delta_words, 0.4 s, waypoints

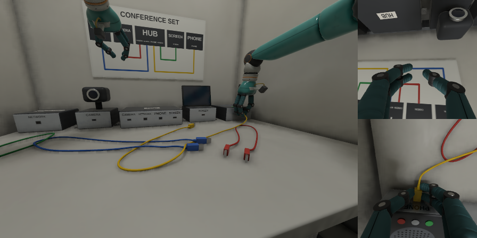R 307 92 565, -3 99 10, -92 1 -40, 8, tips 0 -13 145, 12 12 146, -12 13 146. L -234 -148 501, -10 60 80, -99 -2 -11, 20, tips 0 19 145, 12 -18 147, -12 -18 147. Base. Head -24 12. Camera 984, 0 21 98, 100 0 0

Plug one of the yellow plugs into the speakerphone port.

R left 1 up 1 near 1 tipaway 0 open 17t500491501i500509501m500508501 L left 2 down 10 near 18 tipnear 2 cw 6 tipright 1 open 1t500500501i500500500m500500500 E501500
